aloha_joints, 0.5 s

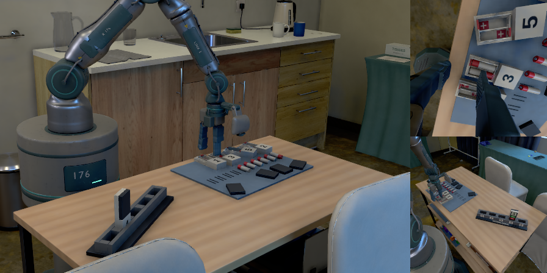R joints -60 37 114 -3 28 140, 285 430 37, 3 1 -100, 97 22 4, 55. Torso joints 124. Base. Camera 1773 -577 697, -80 51 -32, 53 84 2
[-1.047, 0.637, 1.992, -0.052, 0.485, 2.438, 0.61, 0.124, 0.000, 0.000, 0.000]

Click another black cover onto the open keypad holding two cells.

[-1.014, 0.627, 1.927, -0.040, 0.550, 2.149, 0.61, 0.124, 0.000, 0.000, 0.000]
